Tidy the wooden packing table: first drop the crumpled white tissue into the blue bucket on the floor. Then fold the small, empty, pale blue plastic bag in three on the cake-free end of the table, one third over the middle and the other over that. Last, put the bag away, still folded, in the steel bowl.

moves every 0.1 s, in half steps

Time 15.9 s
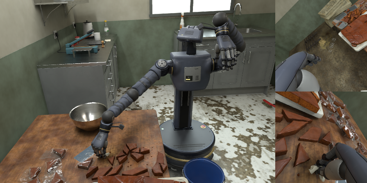C525 R443704481500600500452500412000t514540626i525548625m507549626r490540563l479539557e483657577 L599581497500600500497500600096t515512623i521394624m504394625r487393622l472396602e648576568

Rr500500497l500500498
Rr500500497l500500498
Rl500500498
R500500502r500501497l500501498
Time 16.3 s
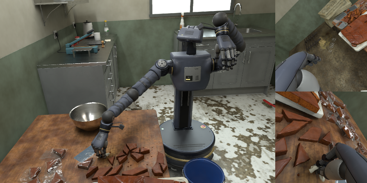C525 R443704481500600500452500412000t514540626i525547625m507549626r491540559l479540554e483657577 L599581497500600500497500600096t515512623i521394624m504394625r487393622l472396602e648576568

R503484507l500501498
R506460511
R509436517r499501498l500501499
R514426518l500501499
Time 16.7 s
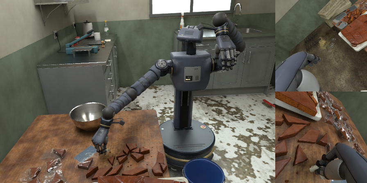C525 R444697483500600500452500412000t514540626i525547625m507549626r490541557l479541552e480657580 L599581497500600500497500600096t515512623i521394624m504394625r487393622l472396602e648576568

R512426518r499501499
R511436516r500502499
R509450515
R506466509
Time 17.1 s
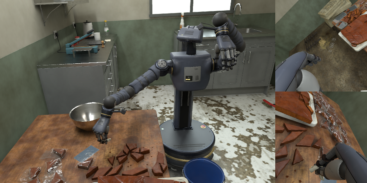C525 R446683487500600500452500412000t514540626i525547625m507549626r490543556l478542551e476654584 L599581497500600500497500600096t515512623i521394624m504394625r487393622l472396602e648576568

R503482504
Re494492503
R500500500
hold
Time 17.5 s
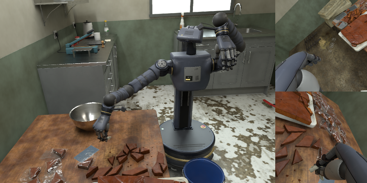C525 R447680487500600500452500412000t514540626i525547625m507549626r490543556l478542551e475653584 L599581497500600500497500600096t515512623i521394624m504394625r487393622l472396602e647577568

hold
R523500506500494500500
R547498513502488500500
R571494521502482500500
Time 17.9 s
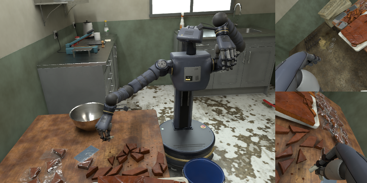C525 R452680489500600501456501410000t514540626i525547625m507549626r490543556l478542551e474654586 L599581497500600500497500600096t515512623i521394624m504394625r487393622l472396602e647577568

R586492524502480500500
R597494528502478500500
R603494529504474499500
R605494529504474497500
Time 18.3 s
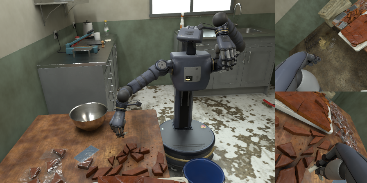C525 R472679494499600502472502404000t514540626i525547625m507549626r490543556l478542551e472658592 L599581497500600500497500600096t515512623i521394624m504394625r487393622l472396602e647577568

R605494529504474497500
R606494531504474499500
R606496531504476499500
R605498529504476497500
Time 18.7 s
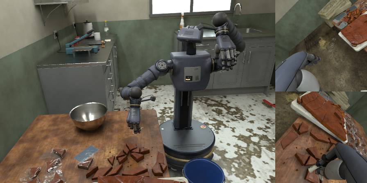C525 R495678501499600504491504400000t514541626i525547625m507549626r490543556l478542551e473660593 L599581497500600500497500600096t515512623i521394624m504394625r487393622l472396602e647577568

R605502529506476497500
R603508529506478499500
R603510527506480501500
R603514527506480501500
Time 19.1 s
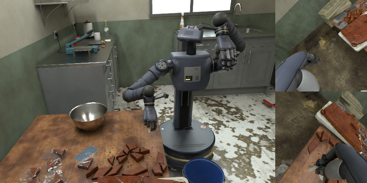C525 R518679507499600508508508401000t514541626i525547625m507549626r490543556l478542551e478664589 L599581497500600500497500600096t515512623i521394624m504394625r487393622l472396602e647577568

R603518527506480501500
R603522529508482500500
R603522527508482500500
R605524527506482501500
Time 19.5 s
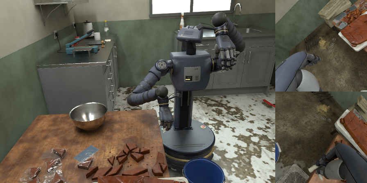C525 R541684514496599513522513403000t514541626i525547625m506549626r490543556l478542551e487669582 L598581497500600500497500600096t515512623i521394624m504394625r487393622l472396602e647577568

R603522527506482501500
R601526527509482502500
R599532528509484502500
R597540526509484502500
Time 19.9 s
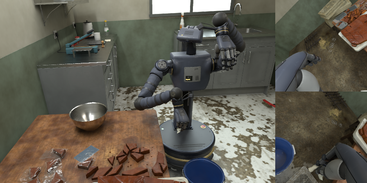C525 R563690520493598518534519408000t514541626i525547625m506549626r490543556l478542551e500674574 L599581497500600500497500600096t515512623i521394624m504394625r487393622l472396602e647577568

R594546525509484502500
R590554523507486503500t505539480
R584562523507488503500e553520492
R580570523509488502500
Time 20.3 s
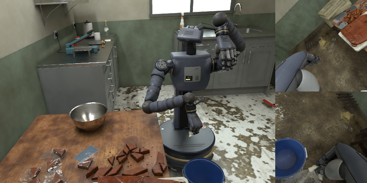C525 R583702525488597523543526414000t514542626i526547625m506549626r490543556l478542551e513679571 L599581497500600500497500600096t515512623i521394624m504394625r487393622l472396602e647576568

R578574522509488502500
R573572520507490503500
R565564518507492503500
R551550512505492503500
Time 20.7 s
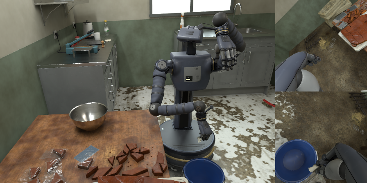C525 R599717530483595528549532419000t514542626i526547625m506549626r490543556l478542551e525684571 L599581497500600500497500600096t515512623i521394624m504394625r487393622l472396602e648576568

R536536509502494502500
R520518506
R505506503500500500500
hold
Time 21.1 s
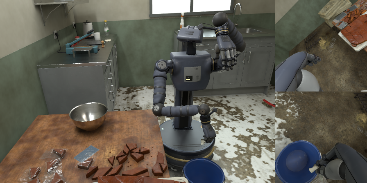C525 R604722531481594528551534421000t514542626i526547625m506549626r490543556l478542551e530685571 L599581497500600500497500600096t515512623i521394624m504394625r487393622l472396602e648576568

hold
Rt505538480i492485492m497482488
Rt503524489i496495497m499492493r500499502l500499501
Rt501495498i499513501m500515500r500498506l500499503
Rt501476500i500528501m500524500r500499506l501497506
